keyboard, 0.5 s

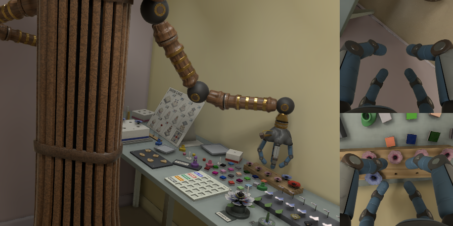R 561 612 1589, -2 100 1, 28 0 96, 55, tips 0 -37 179, 38 0 179, 0 37 179, -38 0 179. L -657 506 2127, 0 100 0, 49 0 -87, 60, tips 0 40 179, 40 0 179, 0 -40 178, -39 0 179. Base. Camera 709, 3 25 97, 99 -10 0

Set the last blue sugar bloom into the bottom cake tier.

R> d53 f14 s36 e1 L> d1
